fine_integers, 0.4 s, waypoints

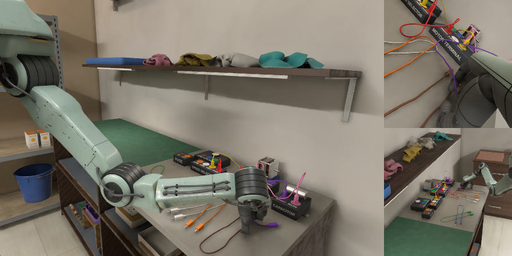R 532 -468 6, 13 6 -99, 91 40 14, 11, tips 22 35 129, 23 78 131, 8 52 89, -13 48 79. Base. Camera -25 -810 468, 65 72 -25, 75 -66 3
53236,-46805,554,16751,25601,1806,1056,2199,3529,12892,2323,7785,13063,786,5206,8919,-1333,4841,7936,0,0,0

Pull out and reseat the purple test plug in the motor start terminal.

53243,-46833,3902,16750,25598,1804,1048,2209,3548,12892,2272,7724,13023,783,5223,8960,-1336,4838,7943,-3,0,-1
